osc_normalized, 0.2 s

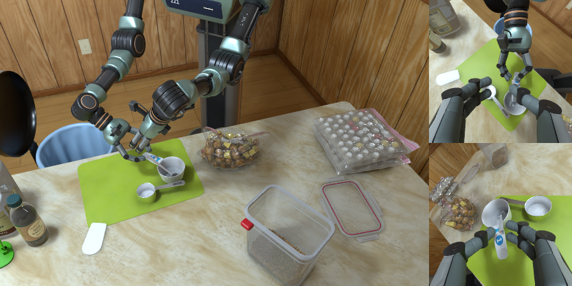R 586 58 106, -11 78 -62, 87 -23 -43, 17, tips 0 -17 144, 12 17 146, -12 17 146. L 637 107 230, -3 -52 -85, -100 1 4, 30, tips 0 24 145, 12 -23 147, -12 -23 147. Camera 1221 633 974, -63 -32 -71, -45 89 0

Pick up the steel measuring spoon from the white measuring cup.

[-0.007, 0.053, -0.045, 0.000, 0.000, 0.000, 0.72, 0.000, -0.062, 0.028, 0.000, 0.045, 0.023, 0.000, 0.045, 0.023, 0.000, 0.000, 0.000, 0.000, 0.000, 0.000, 0.53, 0.000, 0.000, 0.000, 0.000, 0.000, 0.000, 0.000, 0.000, 0.000]
